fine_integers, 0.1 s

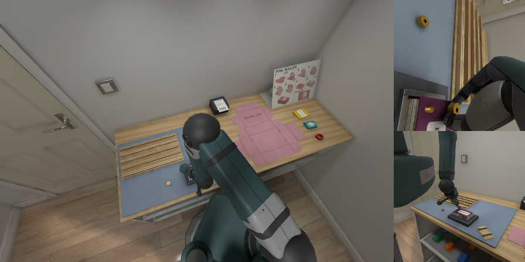R 260 378 70, 48 6 -88, -10 100 1, 4, tips 15 34 123, 16 63 125, 7 43 68. Base. Head 26 57. Camera 2 204 955, 48 24 -84, 44 -90 0
25982,37823,7047,-1251,26397,511,443,1455,3361,12331,1589,6283,12470,683,4326,6828,0,0,0,4562,10006

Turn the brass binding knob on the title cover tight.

26130,37769,7061,3806,29286,-207,0,1546,3697,12212,1589,5883,12370,683,4326,6528,-3,-1,1,4542,10004
